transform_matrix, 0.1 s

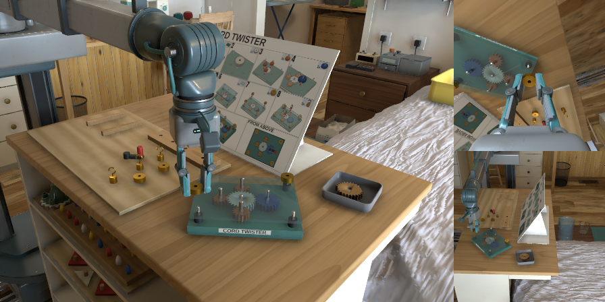R 925 -17 90, 0 0 -100, -44 -90 0, 23. Base. Camera 1342 -390 430, -61 66 -44, 73 69 2
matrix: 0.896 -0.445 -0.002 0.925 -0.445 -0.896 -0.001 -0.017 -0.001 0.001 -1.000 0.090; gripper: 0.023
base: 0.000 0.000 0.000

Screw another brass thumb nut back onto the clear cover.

matrix: 0.966 -0.257 -0.002 0.936 -0.257 -0.966 -0.001 -0.021 -0.001 0.001 -1.000 0.091; gripper: 0.000
